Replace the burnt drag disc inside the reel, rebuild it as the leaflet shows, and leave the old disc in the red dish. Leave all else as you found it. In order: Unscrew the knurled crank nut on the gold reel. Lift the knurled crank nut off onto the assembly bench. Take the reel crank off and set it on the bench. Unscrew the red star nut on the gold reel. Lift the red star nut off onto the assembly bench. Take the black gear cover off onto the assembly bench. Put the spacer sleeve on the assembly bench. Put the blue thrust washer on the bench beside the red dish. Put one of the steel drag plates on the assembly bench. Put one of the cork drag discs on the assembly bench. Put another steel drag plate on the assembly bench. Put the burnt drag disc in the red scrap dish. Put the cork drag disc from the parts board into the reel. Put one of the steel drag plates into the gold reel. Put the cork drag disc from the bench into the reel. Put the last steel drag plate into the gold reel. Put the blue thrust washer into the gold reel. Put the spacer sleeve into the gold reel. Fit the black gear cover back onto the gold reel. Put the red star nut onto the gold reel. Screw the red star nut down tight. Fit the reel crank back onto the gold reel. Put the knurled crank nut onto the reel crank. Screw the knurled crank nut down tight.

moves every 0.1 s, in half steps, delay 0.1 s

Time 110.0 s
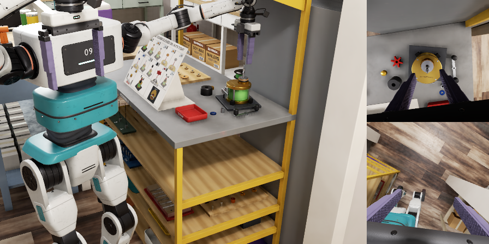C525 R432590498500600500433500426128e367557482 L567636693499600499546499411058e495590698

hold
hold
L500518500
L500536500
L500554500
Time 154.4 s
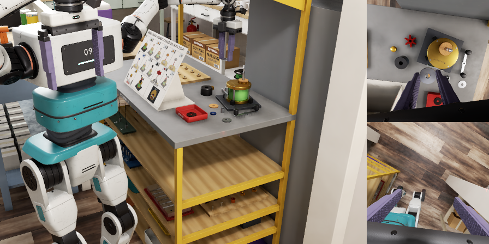C525 R432590498500600500433500426128e367557482 L549634697500600500565500424039e475571705

L578510485502528498500
L554508489500522498500
L528504496500512498500
L508504500
hold
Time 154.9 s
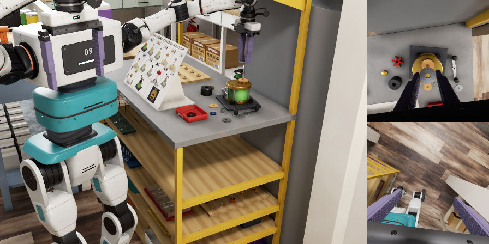C525 R432590498500600500433500426128e367557482 L567635693499600500546500411039e494582698

hold
L500508500
L500518500
L500524498
L500528498
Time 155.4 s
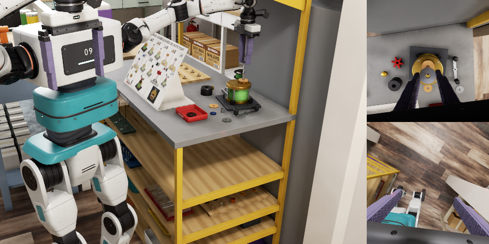C525 R432590498500600500433500426128e367557482 L567638693500600500546500411039e493582698

L500530500
L500532500
L500538500
L500542500
L500542500
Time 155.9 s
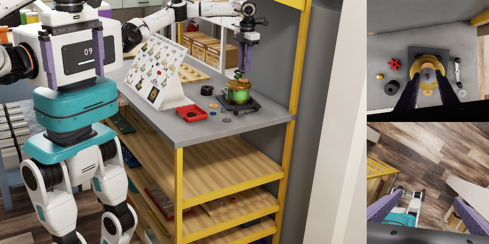C525 R432590498500600500433500426128e367557482 L567648693500600500546500411039e492582699

L500540500
L500532500
L500522500500500500519
hold
L500502500
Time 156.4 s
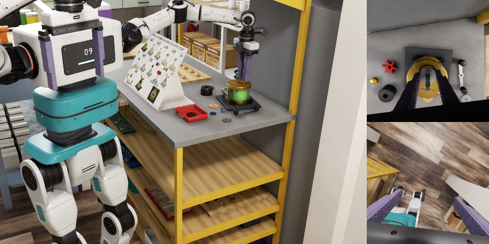C525 R432590498500600500433500426128e367557482 L567656693500600500546500411039e492583699

hold
L500498500
L500480500
L500458500
L500434500
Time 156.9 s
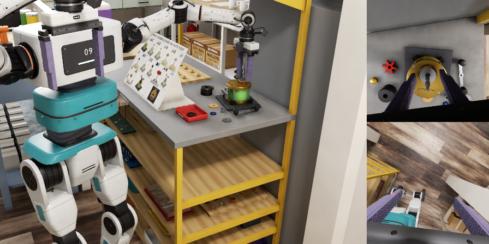C525 R432590498500600500433500426128e367557482 L567655693500600500546500411058e492583699

L500418500e502502498
L500428502
L500450500500500500500
L500466500
L496476498500500500503
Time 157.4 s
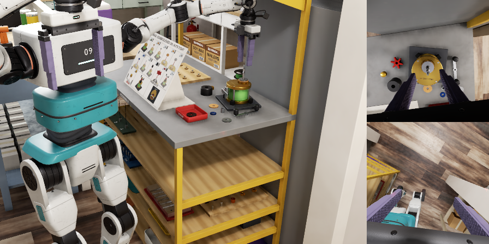C525 R432590498500600500433500426128e367557482 L567636693500600500546500411058e493582698

L470486490e470464514
L442494479e440444527
L422502473e426454533
L412512471e420462531
L416534473
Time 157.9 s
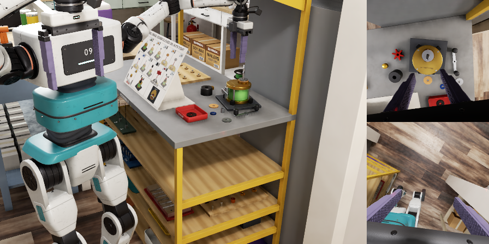C525 R432590498500600500433500426128e367557482 L554634688501600501546500411061e478571704

L432560477
L450582481
L462594486
L470596490
L474594492
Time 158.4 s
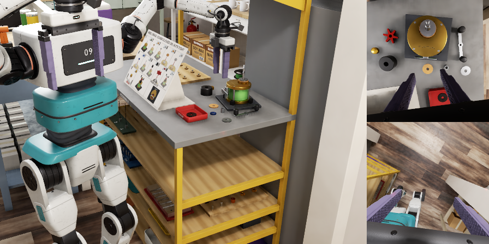C525 R432590498500600500433500426128e367557482 L539651683500600500546500411061e469570707

L478582492
L484560494
L490536498
hold
hold
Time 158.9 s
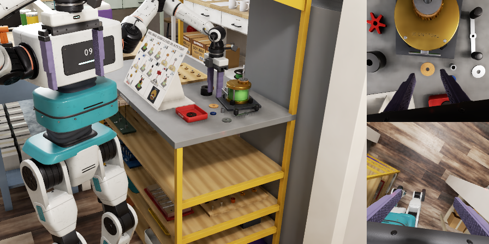C525 R432590498500600500433500426128e367557482 L534671682500600500546500411061e471572708

hold
hold
L500520500
L500542500
L502552502
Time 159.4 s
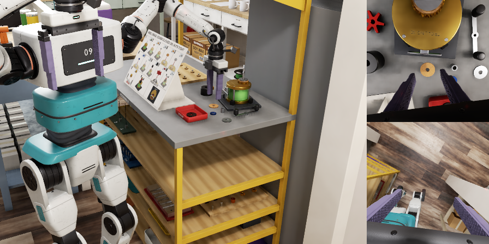C525 R432590498500600500433500426128e367557482 L534674682500600500546500411061e471572707

L502552500
L500540500
L500524500
L500510500
hold
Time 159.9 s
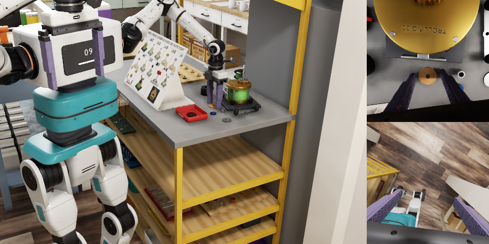C525 R432590498500600500433500426128e367557482 L534685682500600500546500411061e476575706

hold
L500500500500500500460
L500500500500500500460e496506504
L500500500500500500460
hold
hold
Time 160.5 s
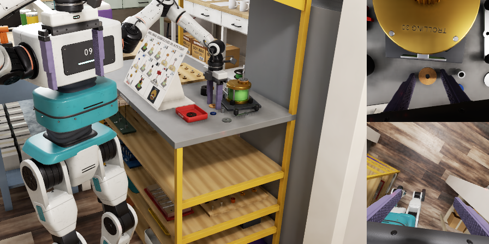C525 R432590498500600500433500426128e367557482 L534685682500600500546500411044e476576707

L500500500500500500460
L500496500500500500490
L500480500500500500490
L500458500500500500490
L500432500
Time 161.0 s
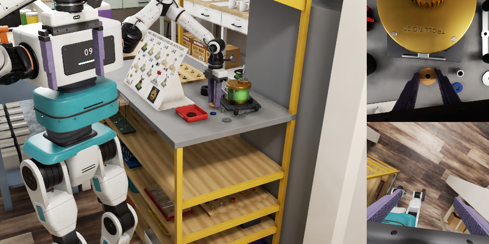C525 R432590498500600500433500426128e367557482 L534681682500600500546500411042e475576707

L502414502
L510406504
L522406506
L524406508
L524406508e498498500
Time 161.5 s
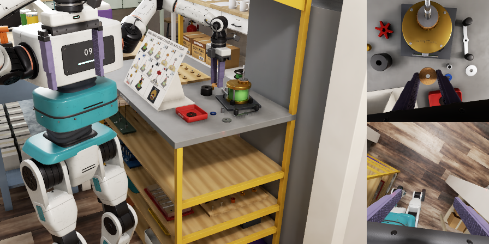C525 R432590498500600500433500426128e367557482 L537657683500600500546500411042e469570708

L526408508
L536414512
L558440521
L580468525
L590490529
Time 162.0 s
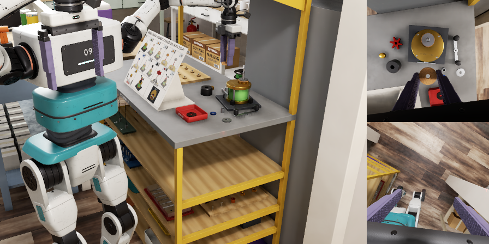C525 R431590497500600500433500426128e367557482 L548635687500600500546500411042e474570706

L588504531502502498500
L570508525
L548508517502500498500
L526506508
hold
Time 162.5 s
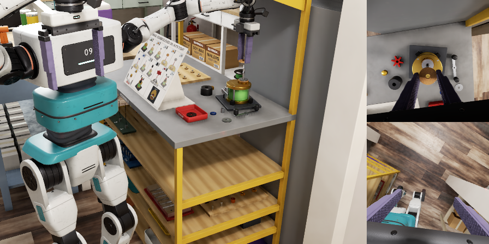C525 R432590498500600500433500426128e367557482 L566635693500600499545500411042e492580698

hold
hold
L502512502
L502522502
L500530500
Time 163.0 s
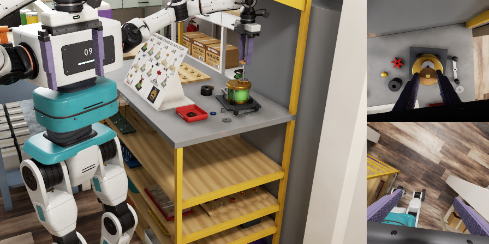C525 R432590498500600500433500426128e367557482 L567637693500600500545500411042e493581698

L500534500
L500538500
L500542500
L500546500
L500548500
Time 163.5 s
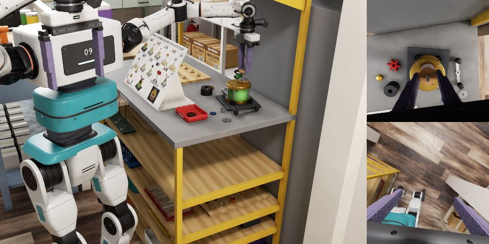C525 R432590498500600500433500426128e367557482 L567649693500600500545500411042e492582699

L500540500
L500526500500500500518
L500512500
L500504500
hold
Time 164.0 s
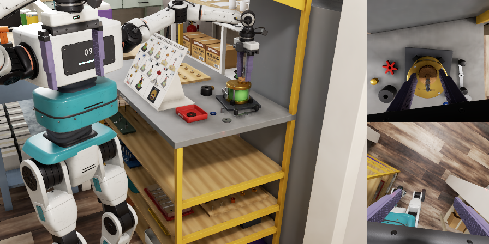C525 R432590498500600500433500426128e367557482 L567656693500600500545500411060e492583699

hold
hold
L500476500
L500450500
L500428502
L500416500
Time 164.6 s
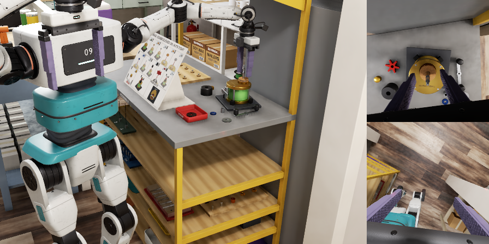C525 R432590498500600500433500426128e367557482 L567646693500600500545500411060e492582699

L500432500
L498456500e508506496
L500474500
L498486492
L481494454
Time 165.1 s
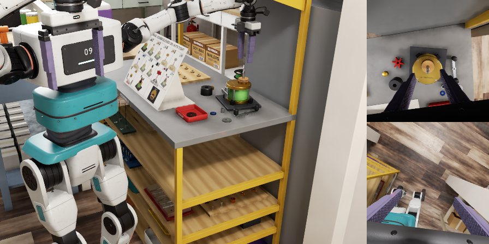C525 R432590498500600500433500426128e367557482 L567634693500600500545500411060e494582698

L461500414
L451512399
L453528399
L459554410
L463574420
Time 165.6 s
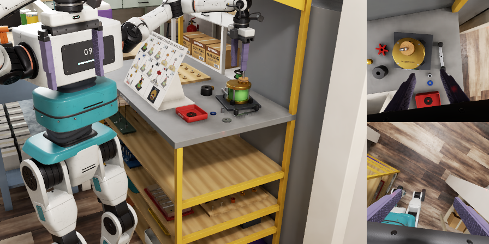C525 R432590497500600500433500426128e367557482 L556640668500600501545501411060e488578701

L467584426
L469590430
L469592434
L471588438
L477568450
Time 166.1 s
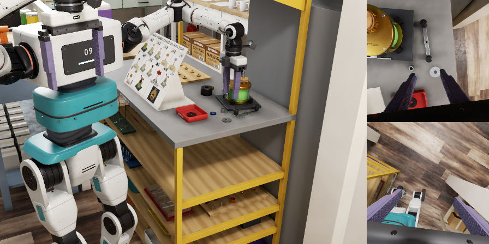C525 R432590498500600500433500426128e367557482 L547665649500600501545501411060e493583698

L484546466
L492524482
hold
hold
hold
hold
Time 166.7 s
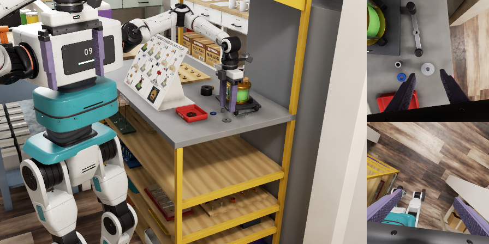C525 R432590498500600500433500426128e367557481 L544671644500600500545500411060e495586697

L502520502
L502542502
L500552500
L500550500
L500538500
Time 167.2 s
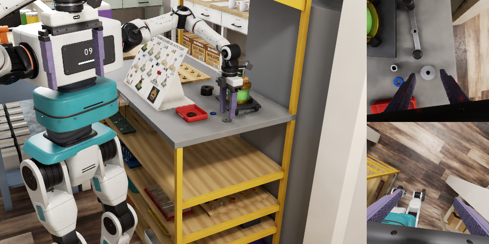C525 R432590498500600500433500426128e367557481 L545680644500600500545500411060e496588696

L500524500
L500512500
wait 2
L500500500500500500460
L500500500500500500460
L500500500500500500460
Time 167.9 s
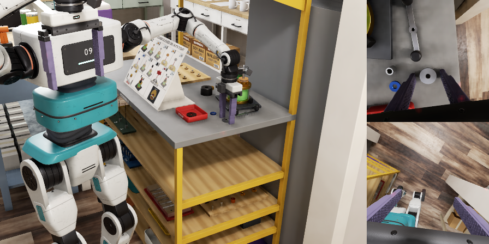C525 R432590498500600500433500426128e367557481 L545685644500600500545500411060e497590696

hold
L500500500500500500460
hold
L500488500
L500470500
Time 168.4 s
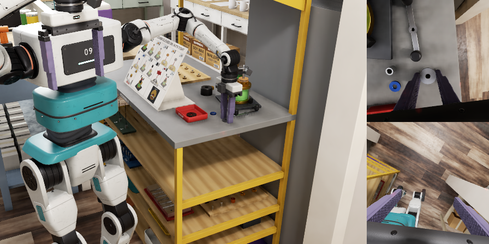C525 R432590498500600500433500426128e367557481 L545685644500600500545500411039e497590696

L502446500
L500424500
L506416514
L516420538e476472514
L523422552e476478514
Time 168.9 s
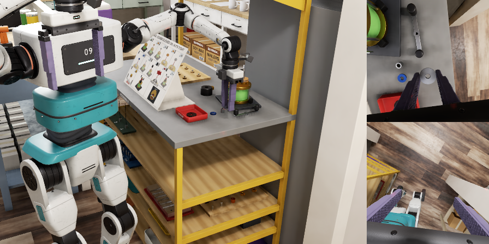C525 R432590497500600500433500426128e367557482 L545668645500600500545500411039e494584698

L525422554
L523420552
L521418548
L523422552
L527432562
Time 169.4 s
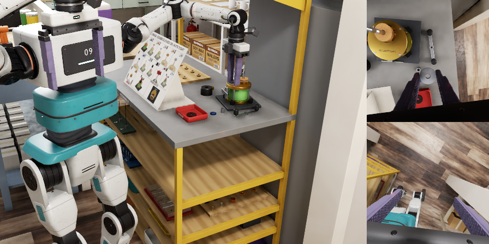C525 R432590498500600500433500426128e367557482 L553644661500600500545500411039e488579701

L533450572
L537474580
L539494586
L541504588
L535506576
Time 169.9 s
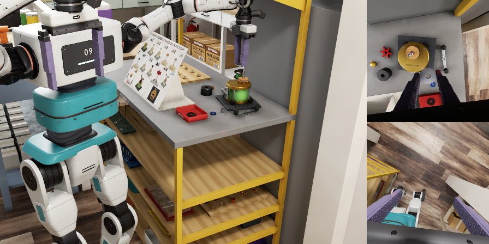C525 R432590498500600500433500426128e367557482 L562635683499600499545499411039e491580699

L525506554502498498500
L516504532
L508500512
L502500502
hold
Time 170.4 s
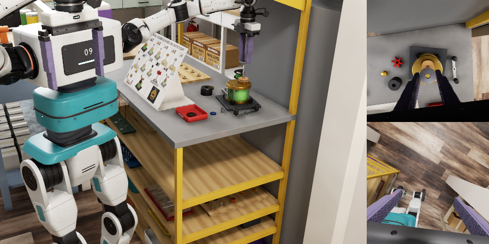C525 R432590498500600500433500426128e367557482 L567635693500600499546499411039e493582698

hold
L500510500
L500522500
L502528500
L502532500
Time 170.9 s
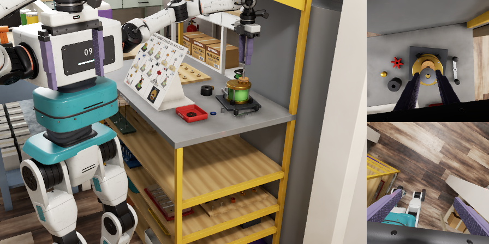C525 R432590498500600500433500426128e367557482 L567638693500600500546500411039e493582698

L500536500
L500538500
L500544500
L500546500
L500536500
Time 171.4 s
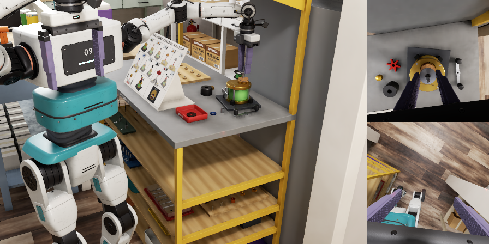C525 R432590498500600500433500426128e367557482 L567649693500600500546500411039e492582699

L500524500500500500519
L500512500
hold
hold
L500500500
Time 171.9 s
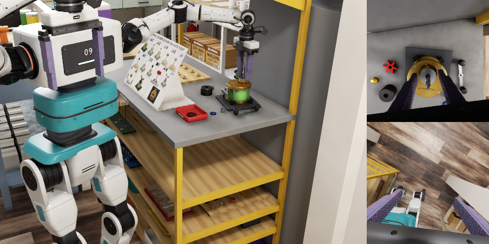C525 R432590498500600500433500426128e367557482 L567655693500600500546500411058e492583699

hold
L500496500
L500478500
L500456500
L500434500
L500422500e506504496
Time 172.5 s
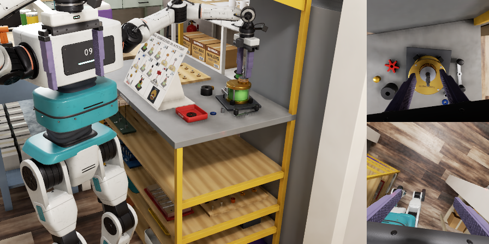C525 R432590498500600500433500426128e367557482 L567650693500600500546500411058e492582699

L500434500
L500456500
L500476500
L494484494500500500486
L470490470e468466516
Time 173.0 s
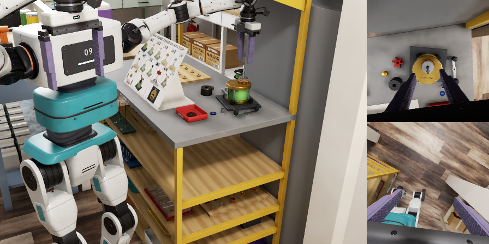C525 R432590498500600500433500426128e367557482 L567634693500600500546500411058e493582698

L441496445e446446525
L423510433e438456527
L421524431
L429548437
L439570443
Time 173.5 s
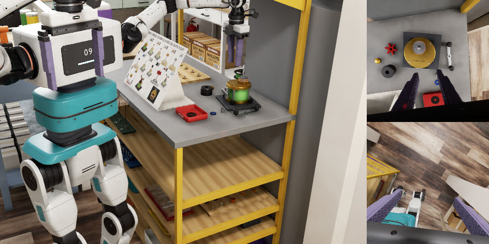C525 R431590497500600500433500426128e367557482 L552636680501600501546500411044e480573703

L447584451
L452590457
L456592460
L458590462
L466574470
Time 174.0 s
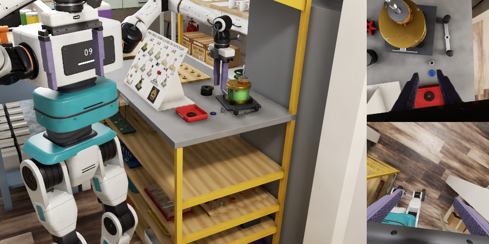C525 R432590498500600500433500426128e367557482 L536661665500600500546500411044e477572705

L476552478
L486528488
hold
hold
hold
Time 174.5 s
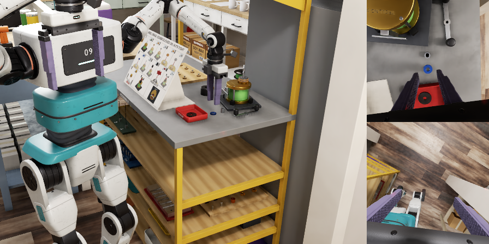C525 R432590498500600500433500426128e367557482 L532671661500600500546500411044e478573705

L500500500
L500508500
L500526500
L502544500
L502552500
L500548500
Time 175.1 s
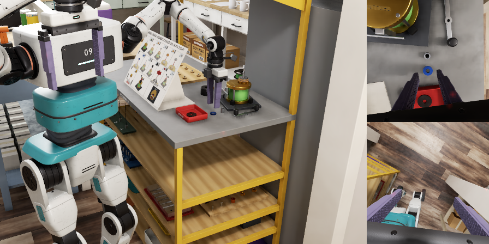C525 R432590498500600500433500426128e367557482 L532678661500600500546500411044e482575704

L500534500
L500520500500502500500
hold
hold
L500500500500500500460
